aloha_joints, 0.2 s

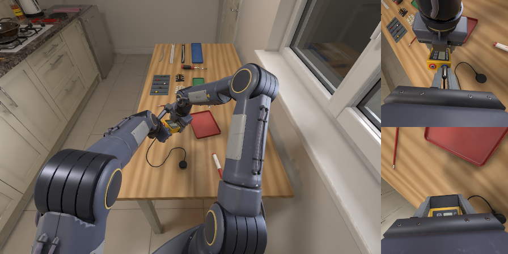R joints 37 40 21 86 145 -36 82, 565 -392 96, 33 7 -94, -94 -10 -33, 65. L joints -57 69 -22 66 28 26 116, 514 -302 162, 34 -50 -80, -94 -10 -33, 12. Torso joints 536. Camera 36 -53 750, 53 -43 -73, -63 -78 0
[-0.996, 1.206, -0.386, 1.159, 0.491, 0.460, 2.026, 0.11, 0.651, 0.697, 0.373, 1.501, 2.536, -0.631, 1.425, 0.59, 0.536]

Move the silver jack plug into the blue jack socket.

[-0.990, 1.204, -0.375, 1.164, 0.497, 0.446, 2.018, 0.32, 0.656, 0.700, 0.376, 1.495, 2.540, -0.633, 1.420, 0.50, 0.536]
